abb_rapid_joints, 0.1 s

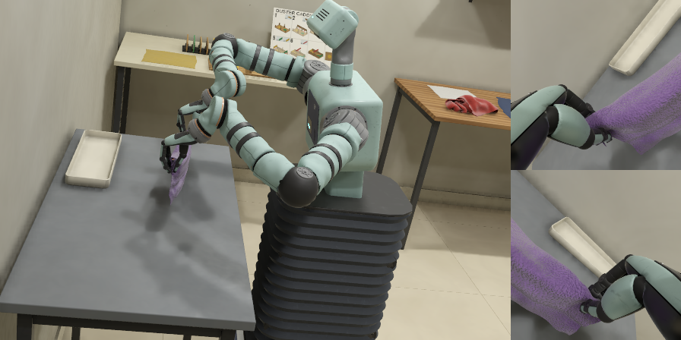R joints 104 36 -80 113 95 -114 144, 476 8 140, 7 -1 -100, 99 -12 7, 0, tips 12 28 105, 18 38 104, 4 38 105. L joints 49 72 -26 123 85 -94 76, 508 262 141, 7 0 -100, -99 12 -7, 0, tips 13 -29 105, 18 -41 105, 3 -40 106. Torso joints 224. Base. Camera 523 1811 811, -14 -91 -38, -98 8 16
T_ROB_R: MoveAbsJ [103.8,36.1,-79.9,112.7,95.5,-113.9,143.6], vmax, fine, tool0;
T_ROB_R: g_MoveTo 0.0;
T_ROB_R: Set_thumb [12.3,27.7,104.7];
T_ROB_R: Set_index [17.7,38.3,104.2];
T_ROB_R: Set_middle [3.6,38.0,105.4];
T_ROB_L: MoveAbsJ [48.7,71.8,-25.8,122.6,85.4,-94.4,75.7], vmax, fine, tool0;
T_ROB_L: g_MoveTo 0.0;
T_ROB_L: Set_thumb [12.7,-29.1,105.4];
T_ROB_L: Set_index [18.0,-41.0,105.2];
T_ROB_L: Set_middle [3.5,-39.6,106.2];
Set_torso [224.5];
Set_base [0.0,0.0,0.0];

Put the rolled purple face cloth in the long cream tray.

T_ROB_R: MoveAbsJ [99.2,41.9,-77.0,111.0,87.7,-108.8,131.8], vmax, fine, tool0;
T_ROB_R: Set_thumb [16.4,55.5,92.1];
T_ROB_R: Set_index [14.9,21.0,94.8];
T_ROB_R: Set_middle [4.4,29.2,99.9];
T_ROB_L: MoveAbsJ [56.2,63.9,-31.2,117.4,80.6,-98.0,79.6], vmax, fine, tool0;
T_ROB_L: g_MoveTo 0.2;
T_ROB_L: Set_thumb [16.5,-60.7,90.5];
T_ROB_L: Set_index [15.1,-21.7,95.4];
T_ROB_L: Set_middle [4.4,-29.2,99.7];
